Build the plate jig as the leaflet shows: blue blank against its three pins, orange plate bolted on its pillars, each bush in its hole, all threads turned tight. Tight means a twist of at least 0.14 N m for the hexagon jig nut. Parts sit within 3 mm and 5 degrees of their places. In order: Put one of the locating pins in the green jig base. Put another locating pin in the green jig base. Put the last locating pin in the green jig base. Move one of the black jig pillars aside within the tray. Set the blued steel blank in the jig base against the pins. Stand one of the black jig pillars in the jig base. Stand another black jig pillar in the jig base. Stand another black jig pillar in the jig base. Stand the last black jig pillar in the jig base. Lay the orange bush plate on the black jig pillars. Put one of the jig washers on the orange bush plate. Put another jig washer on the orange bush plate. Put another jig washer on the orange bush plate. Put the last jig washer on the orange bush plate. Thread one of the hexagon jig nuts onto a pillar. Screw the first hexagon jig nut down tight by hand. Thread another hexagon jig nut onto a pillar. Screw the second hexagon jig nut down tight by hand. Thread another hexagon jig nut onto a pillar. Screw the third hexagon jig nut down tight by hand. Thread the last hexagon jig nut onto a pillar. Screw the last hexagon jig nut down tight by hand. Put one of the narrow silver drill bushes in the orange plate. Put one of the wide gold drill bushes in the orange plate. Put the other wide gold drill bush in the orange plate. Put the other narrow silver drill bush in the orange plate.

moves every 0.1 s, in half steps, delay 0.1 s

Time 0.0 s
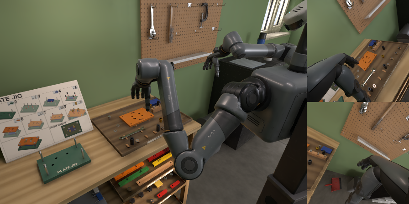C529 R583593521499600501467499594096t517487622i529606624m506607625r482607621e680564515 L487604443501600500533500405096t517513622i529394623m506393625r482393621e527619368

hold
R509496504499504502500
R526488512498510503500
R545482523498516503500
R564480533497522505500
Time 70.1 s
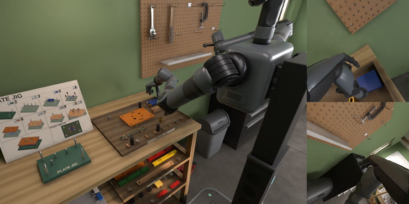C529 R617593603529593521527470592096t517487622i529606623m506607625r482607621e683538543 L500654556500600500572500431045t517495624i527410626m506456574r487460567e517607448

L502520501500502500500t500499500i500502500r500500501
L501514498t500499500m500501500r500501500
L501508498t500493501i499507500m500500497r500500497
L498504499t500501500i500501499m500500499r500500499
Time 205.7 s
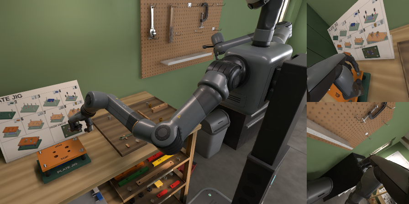C529 R617595603529593521527470592096t517487622i529606623m506607625r482607621e683540543 L417642438499600501598501481011t517473608i526435609m506456574r487460566e511600374

L602508520498488499500
L604510521499488497500
L605510522499488497500e543518483
L604508521498488499500
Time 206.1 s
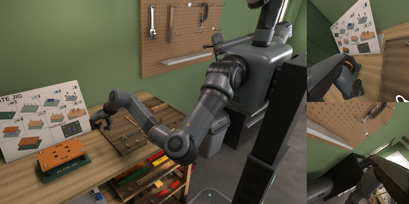C529 R617595603529593521527470592096t517487622i529606623m506607625r482607621e683540543 L439643442499600501599501489012t517473608i526434609m506456575r487460566e522606369

L604510521498488499500
L604512521501488498500
L601520522501488498500
L595530520498488499500e535518502
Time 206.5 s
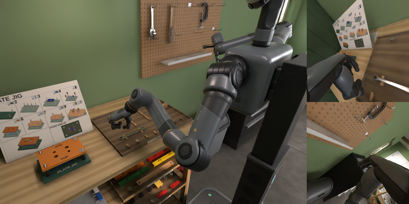C529 R617595603529593521527470592096t517487622i529606623m506607625r482607621e683540543 L461644446499600501600501498012t517473608i526434609m506456575r487460566e531610367

L575544517498488499500e528516504
L553554511499488497500
L527554506499488497500
L509548501500488500500
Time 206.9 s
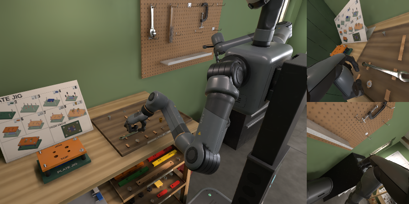C529 R618595603529593521527470592096t517487622i529606623m506607625r482607621e683540543 L477652449499600500600501507012t517473608i526434609m506456575r487460566e538614367

L502538501500488500500
L500528500500490500500
L500520500500494500500
L500514500
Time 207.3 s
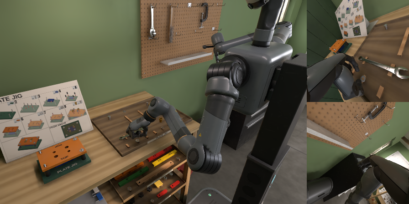C529 R617595603529593521527470592096t517487622i529606623m506607625r482607621e683540543 L479661450499600500599501516012t517473608i526434609m506456575r487460566e541617370

L500508500
hold
L501502498
hold
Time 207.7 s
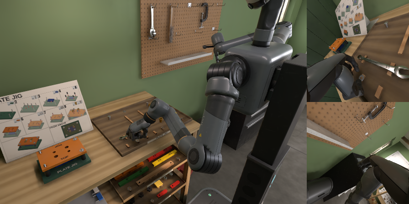C529 R617595603529593521527470592096t517487622i529606623m506607625r482607621e683540543 L479663450499600500599501517012t517473608i526434609m506456575r487460566e541617371

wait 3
L498502499
L497508501
L497512501
L499512502501500498500
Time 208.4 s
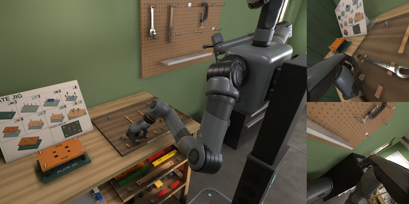C529 R617595603529593521527470592096t517487622i529606623m506607625r482607621e683540543 L478664450499600500599501517012t517473608i526434609m506456575r487460566e541617371

L500510500
L500510500
L498510499
L497508501
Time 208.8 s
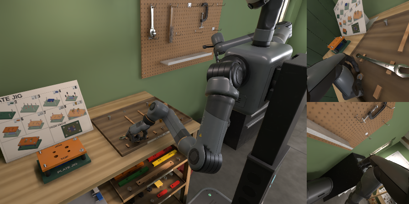C529 R617595603529593521527470592096t517487622i529606623m506607625r482607621e683540543 L478666450500600500599500517012t517473608i526434609m506456575r487460566e541617371

hold
hold
Lt500497500i500503500
Lt500495500i500505500
Li500505500
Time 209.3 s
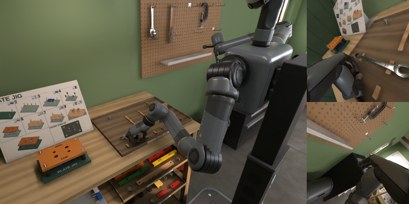C529 R617595603529593521527470592096t517487622i529606623m506607625r482607621e683540543 L478667450500600500599500517011t518473608i526435609m506456575r487460566e541617371

Lt500501500i500505500
Lt500502499i500505500
Lt500500499i500502499
Lt500497498i500502497m500500497r500500497
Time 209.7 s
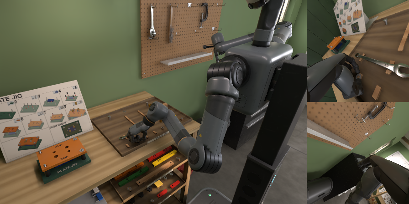C529 R617595603529593521527470592096t517487622i529606623m506607625r482607621e683540543 L478667450500600500599500517007t518472608i525440610m506456575r487460566e541617371

Li500501498
Li500503499m500500497r500500497
Lt500497499m500500497r500500497
Li500505498m500500497r500500497
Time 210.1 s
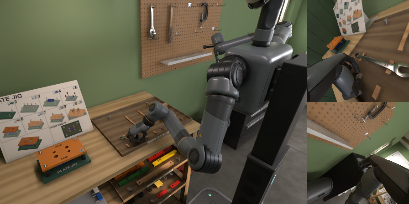C529 R617595603529593521527470592096t517487622i529606623m506607625r482607621e683540543 L478667450500600500599500517007t518471607i525439609m506456572r487460564e541617371

Lt500497499m500500497r500500497
L503492499m500500497r500499498
L503484499m500500497e492496497
L503476499r500499499e491496496
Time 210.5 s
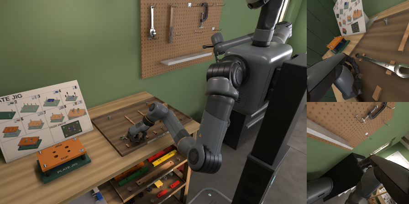C529 R617595603529593521527470592096t517487622i529606623m506607625r482607621e683540543 L478667450500600500599500517004t517469607i525441609m506456568r487460560e541617371

L500468500t501498500i500502500e491496499
L495458497m500500501r500500501
L488448492m500500502
L470448480i500502499
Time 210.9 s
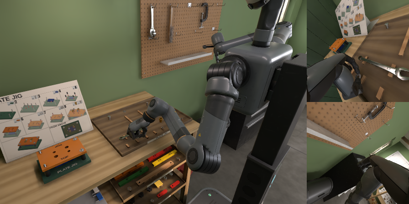C529 R617595603529593521527470592096t517487622i529606623m506607625r482607621e683540543 L478660450500600501599500517004t518469607i525441609m506456566r487459559e540616370

L450452467
L431466452e479478484
L416476442e477474480
L409486439e478476483
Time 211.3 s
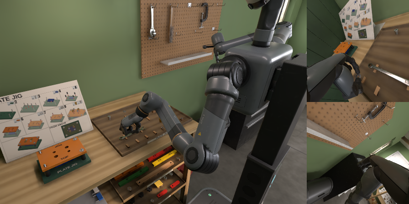C529 R618595603529593521527470592096t517487622i529606623m506607625r482607621e683540543 L468650443500600500599500517004t518469607i525441609m506456568r487459560e537613368

L409490439500500500500e479478488
L409490439e477480492
L410490437t500496499i500504499e474480495
L408492436i500504498e471480497
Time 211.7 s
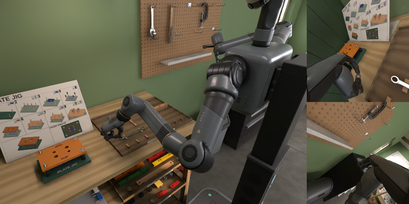C529 R617595603529593521527470592096t517487622i529606623m506607625r482607621e683540543 L448648430501600500599499517004t518469607i525442609m506456568r487459560e532608365

L408494436m500500499r500500499e468480501
L409494439t501495498i500505498m500500498r500499499e465480506
L409492439r500499498e461478508
L410492440
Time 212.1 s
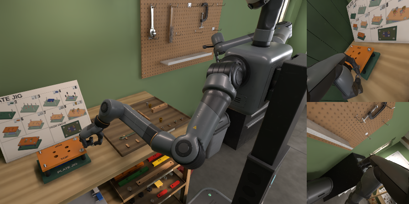C529 R617595603529593521527470592096t517487622i529606623m506607625r482607621e683540543 L428647416501600500599499517004t517469608i525442609m506456567r487458560e524604365

L411494438
L410494437
L410494437
L420496447
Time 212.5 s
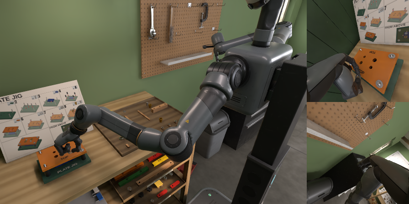C529 R617595603529593521527470592096t517487622i529606623m506607625r482607621e683540543 L408645403501600500599499517003t517469607i525442610m506456566r487458558e515599369

L432498454
L445502463
L457506471
L470510480500500500500
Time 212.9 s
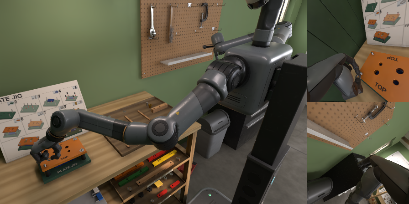C529 R617595603529593521527470592096t517487622i529606623m506607625r482607621e683540543 L393645393501600500599499517003t517469607i525442610m506456566r487458558e505594377

L482514488
L492514494t501496499
L497512498t501498499i500503498r500500501
L500508500499500502500m500500501r500501502
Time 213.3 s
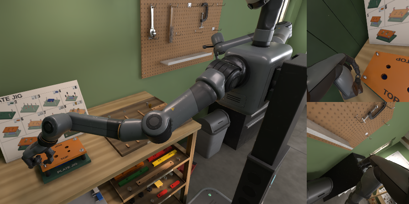C529 R617595603529593521527470592096t517487622i529606623m506607625r482607621e683540543 L388647390501600500599499517003t517469608i525442610m506456566r487458558e501593382

L502506501m500500502
hold
L500502500
hold
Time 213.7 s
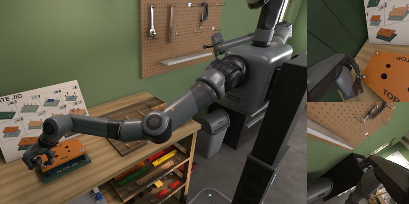C529 R617595603529593521527470592096t517487622i529606623m506607625r482607621e683540543 L388649390501600500599499517004t517469608i525442610m506456568r487459560e501594382

hold
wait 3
L502496504
L508494510
L512496518
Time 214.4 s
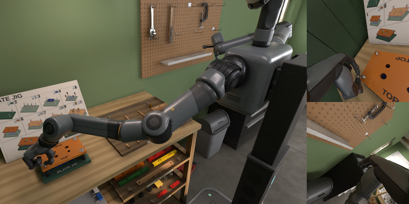C529 R617595603529593521527470592096t517487622i529606623m506607625r482607621e683540543 L388648390501600500599499517004t517469608i525442610m506456568r487459560e501594382

L515498524
L516498530
L518500534
L514504529
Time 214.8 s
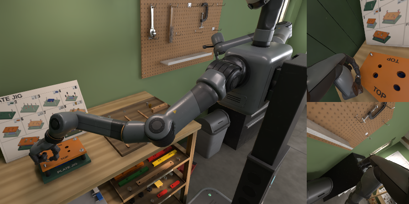C529 R617595603529593521527470592096t517487622i529606623m506607625r482607621e683540543 L391648396500600500599500517004t517469608i525442609m506456568r487459560e504595380

L511508519
L506508509
L502510501
hold
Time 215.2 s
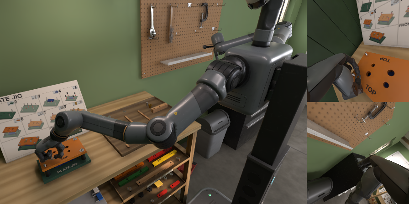C529 R617595603529593521527470592096t517487622i529606623m506607625r482607621e683540543 L394649399501600500599500517004t517469608i525442609m506456568r487459560e505597380

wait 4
L500498500
hold
hold
hold
L500502500
L500506500
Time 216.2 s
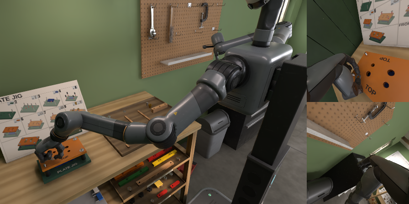C529 R617595603529593521527470592096t517487622i529606623m506607625r482607621e683540543 L393650399501600500599499517004t517469608i525442609m506456568r487459560e505597380

L500510500
L500512500
L500512500
L500510500
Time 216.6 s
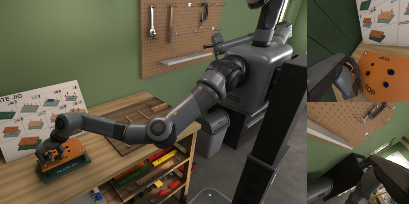C529 R617595603529593521527470592096t517487622i529606623m506607625r482607621e683540543 L393652399501600500599499517004t517469608i525442609m506456568r487459560e505598380

L501508498
L501506498
hold
hold
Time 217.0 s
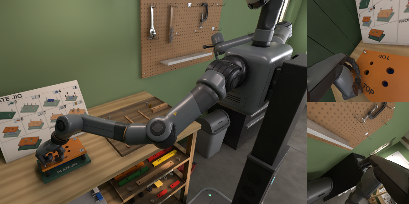C529 R617595603529593521527470592096t517487622i529606623m506607625r482607621e683540543 L393653399501600500599499517004t517469608i525442609m506456568r487459560e505598381

hold
hold
L500502500
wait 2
Lm500500501r500500501
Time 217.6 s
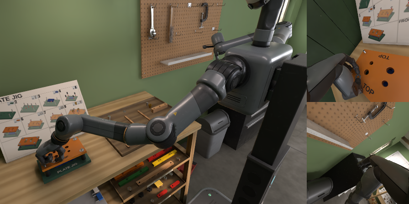C529 R617595603529593521527470592096t517487622i529606623m506607625r482607621e683540543 L393653399501600500599500517004t517469608i525443609m506456568r487459560e505598381

Lt500499499i500499499m500500503r500500503
Lt500503502i501494500m500500505r500501505
Lt500506501i501490500m500500506r500501505
Li501491500
Lt500506501r500500502
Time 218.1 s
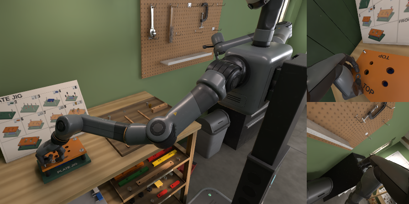C529 R617595603529593521527470592096t517487622i529606623m506607625r482607621e683540543 L393653399501600500599499517010t517472608i526435609m506456574r487460566e505598381

Lt500504500i500499500
hold
hold
hold
L502492501t500498500i500502500
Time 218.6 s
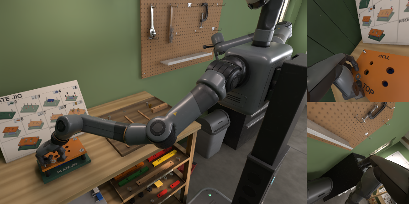C529 R617595603529593521527470592096t517487622i529606623m506607625r482607621e683540543 L393653399501600500599499517016t517477608i526432609m506456575r487460567e505598381

L502482501e499490490
L500474500t501496499i500503499m500500497r500500497e498486489
L500474500500502500500t501496499i500503499
L499484502500510500500t500501500i500500501m500500501r500500501
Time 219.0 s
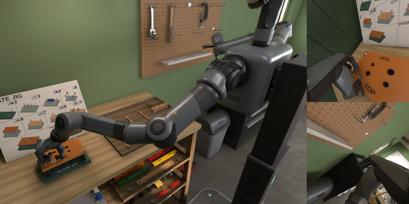C529 R617595603529593521527470592096t517487622i529606623m506607625r482607621e683540543 L394650399501600500599499517012t518474607i526435608m506456573r487460565e505597380

L499494502501518503500t500499500i500502500m500500501r500500501
L498502499502516501500t499500501i500499501m500500502r500500502
L499504497
L500502500
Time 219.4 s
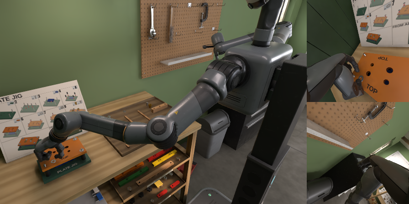C529 R617595603529593521527470592096t517487622i529606623m506607625r482607621e683540543 L393649399500600500600500507010t517473608i526436609m506456574r487460566e505596378

Li500499500
hold
L500502500
hold
L500500500
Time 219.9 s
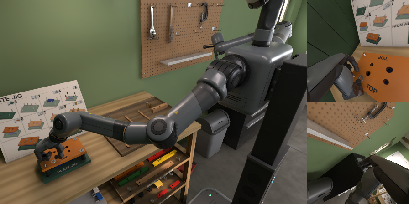C529 R617595603529593521527470592096t517487622i529606623m506607625r482607621e683540543 L393649399500600500600500507011t517473608i526435609m506456575r487460567e505596378

hold
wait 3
L499504497
L499508497499500502500
L501512498
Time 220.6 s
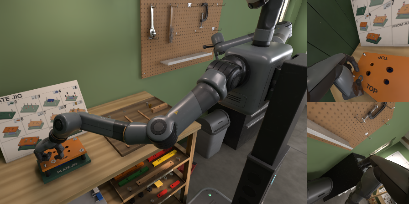C529 R617595603529593521527470592096t517487622i529606623m506607625r482607621e683540543 L393650399500600500600500507011t517473608i526435609m506456575r487460567e505596378

L501512498
L499510497
L500510500
L500508500
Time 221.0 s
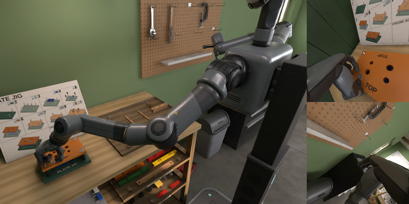C529 R617595603529593521527470592096t517487622i529606623m506607625r482607621e683540543 L393652399499600500600501507011t517473608i526435609m506456575r487460567e506597378

L500506500
L500506500
L500508500
hold
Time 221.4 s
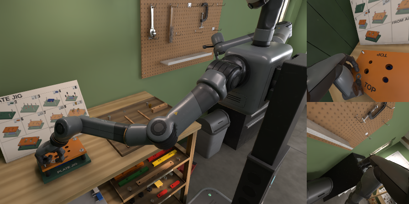C529 R617595603529593521527470592096t517487622i529606623m506607625r482607621e683540543 L393653399499600500600501507011t517473608i526435609m506456575r487460567e506597379

L500500500
Lt501501500
hold
hold
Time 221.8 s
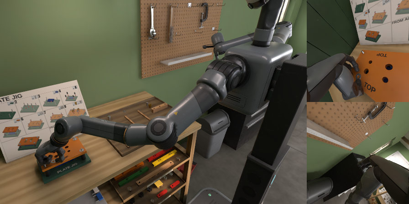C529 R617595603529593521527470592096t517487622i529606623m506607625r482607621e683540543 L393653399499600500600501507011t517473607i526435609m506456575r487460567e506597379

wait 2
Lt500496500i500504500
Lt499495500i499505500
Li499505500
Li500505500
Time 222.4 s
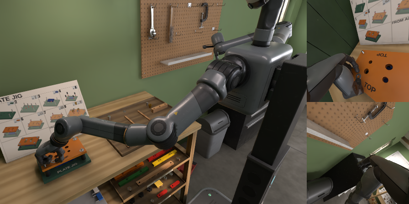C529 R617595603529593521527470592096t517487622i529606623m506607625r482607621e683540543 L393653399499600500600501507006t517470607i525439609m506456575r487460567e506597379

Lt500503500i500501500
L500502500t501500499i500502498m500500499r500500499
L500504500t501498498i500502498m500500497r500500497
Lt501496499i500504499
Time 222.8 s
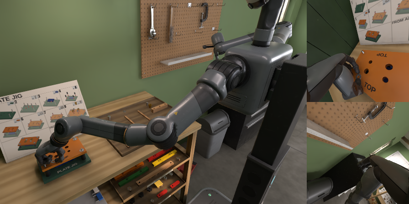C529 R617595603529593521527470592096t517487622i529606623m506607625r482607621e683540543 L393654399499600500600501507006t517471607i525440608m506456574r487460566e506597379

Lm500500497r500500497
Lm500500497r500500497
L500504500i500504498m500500497r500500497
Lm500500497r500500497
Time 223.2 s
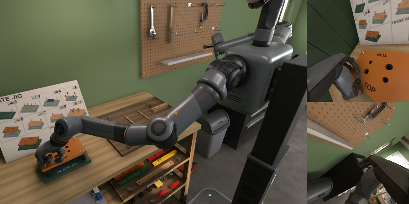C529 R617595603529593521527470592096t517487622i529606623m506607625r482607621e683540543 L393653399499600500600501507006t517471607i525441609m506456570r487460562e505597379

hold
Lm500500497r500499498
hold
hold
L500496500
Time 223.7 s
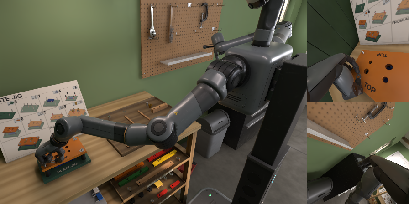C529 R618595603529593521527470592096t517487622i529606623m506607625r482607621e683540543 L393653399499600500600501507006t517471607i525441609m506456566r487459559e505597379

L500492500
L500484500
L501478498
L498470496
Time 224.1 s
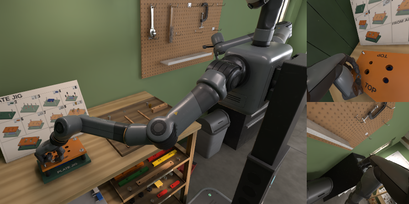C529 R617595603529593521527470592096t517487622i529606623m506607625r482607621e683540543 L393652399499600500600501507006t517471608i525441609m506456566r487459559e506597379

L494464491
L484470477
L476482464
L477498463
